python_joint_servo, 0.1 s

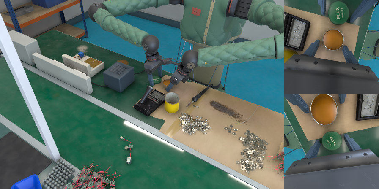R joints 85 36 -89 114 87 -80 -12, 676 -14 13, 0 17 -98, 100 0 0, 79. L joints 106 45 -116 118 104 -50 -26, 677 86 16, 0 -41 -91, -100 0 0, 76. Torso joints 467. Camera 1568 524 822, -61 -43 -66, -57 82 -2
right.servo_j([1.484, 0.632, -1.550, 1.996, 1.521, -1.397, -0.212])
right.gripper.move(0.079)
left.servo_j([1.850, 0.792, -2.018, 2.054, 1.808, -0.868, -0.449])
left.gripper.move(0.076)
torso.move(0.467)

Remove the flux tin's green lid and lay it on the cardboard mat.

right.gripper.move(0.084)
left.servo_j([1.851, 0.788, -2.019, 2.053, 1.808, -0.874, -0.446])
